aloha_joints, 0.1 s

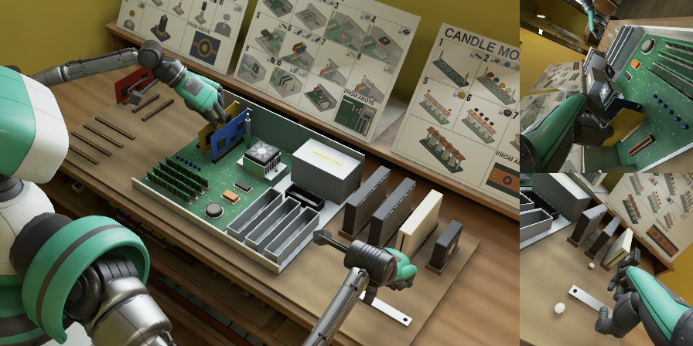R joints -31 73 49 106 78 -64 3, 460 -507 59, 0 -1 -100, 100 0 0, 18, tips 17 24 107, 17 70 107, 6 44 74, -10 40 66, -21 39 59. L joints 89 37 -72 85 97 -55 -56, 618 41 107, 42 -9 -90, 1 100 -9, 0, tips 15 -40 124, 24 -51 126, 6 -52 125, -10 -43 55, -22 -42 50. Torso joints 212. Base. Camera -251 -771 1026, 58 45 -68, 61 -79 0
[1.558, 0.645, -1.259, 1.485, 1.689, -0.962, -0.971, 0.00, 0.015, -0.040, 0.124, 0.024, -0.051, 0.126, 0.006, -0.052, 0.125, -0.010, -0.043, 0.055, -0.022, -0.042, 0.050, -0.539, 1.279, 0.862, 1.844, 1.353, -1.114, 0.051, 0.19, 0.017, 0.024, 0.107, 0.017, 0.070, 0.107, 0.006, 0.044, 0.074, -0.010, 0.040, 0.066, -0.021, 0.039, 0.059, 0.212, 0.000, 0.000, 0.000]

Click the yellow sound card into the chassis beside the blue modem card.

[1.554, 0.627, -1.258, 1.451, 1.702, -0.977, -0.984, 0.00, 0.017, -0.057, 0.117, 0.021, -0.042, 0.123, 0.006, -0.045, 0.122, -0.010, -0.044, 0.055, -0.021, -0.042, 0.050, -0.539, 1.280, 0.862, 1.844, 1.353, -1.114, 0.051, 0.19, 0.017, 0.023, 0.107, 0.017, 0.070, 0.108, 0.006, 0.044, 0.074, -0.010, 0.040, 0.066, -0.021, 0.039, 0.060, 0.212, 0.000, 0.000, 0.000]
